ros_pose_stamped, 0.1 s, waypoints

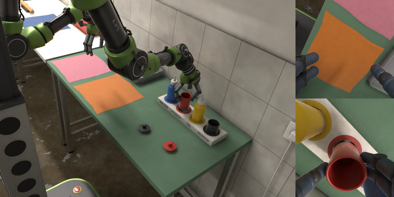R 630 -129 97, 0 0 -100, -76 64 0, 44, tips 0 -30 145, 12 31 147, -12 31 146. L 393 301 221, 0 0 -100, 91 42 0, 77, tips 0 48 146, 12 -47 147, -12 -47 147. Base. Camera -190 -802 845, 53 61 -59, 79 -61 8
right_pose: {position: {x: 0.6299, y: -0.1289, z: 0.0969}, orientation: {x: 0.421, y: -0.907, z: 0.000, w: 0.001}}
right_gripper: {position: 0.0435}
right_thumb: {thumb_x: 0.0000, thumb_y: -0.0299, thumb_z: 0.1446}
right_index: {index_x: 0.0115, index_y: 0.0306, index_z: 0.1465}
right_middle: {middle_x: -0.0115, middle_y: 0.0310, middle_z: 0.1464}
left_pose: {position: {x: 0.3934, y: 0.3005, z: 0.2214}, orientation: {x: -0.538, y: -0.843, z: 0.002, w: 0.000}}
left_gripper: {position: 0.0774}
left_thumb: {thumb_x: 0.0000, thumb_y: 0.0480, thumb_z: 0.1458}
left_index: {index_x: 0.0115, index_y: -0.0466, index_z: 0.1469}
left_middle: {middle_x: -0.0115, middle_y: -0.0466, middle_z: 0.1469}
base: {forward: 0.0000, left: 0.0000, turn_left: 0.000}

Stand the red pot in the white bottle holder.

right_pose: {position: {x: 0.6315, y: -0.1301, z: 0.0909}, orientation: {x: 0.425, y: -0.905, z: 0.000, w: 0.003}}
right_gripper: {position: 0.0292}
right_thumb: {thumb_x: 0.0000, thumb_y: -0.0158, thumb_z: 0.1412}
right_index: {index_x: 0.0115, index_y: 0.0192, index_z: 0.1448}
right_middle: {middle_x: -0.0115, middle_y: 0.0189, middle_z: 0.1443}
left_pose: {position: {x: 0.3936, y: 0.3001, z: 0.2215}, orientation: {x: -0.538, y: -0.843, z: 0.000, w: 0.000}}
left_gripper: {position: 0.0779}
left_thumb: {thumb_x: 0.0000, thumb_y: 0.0483, thumb_z: 0.1458}
left_index: {index_x: 0.0115, index_y: -0.0470, index_z: 0.1469}
left_middle: {middle_x: -0.0115, middle_y: -0.0470, middle_z: 0.1469}
base: {forward: 0.0003, left: 0.0006, turn_left: 0.000}
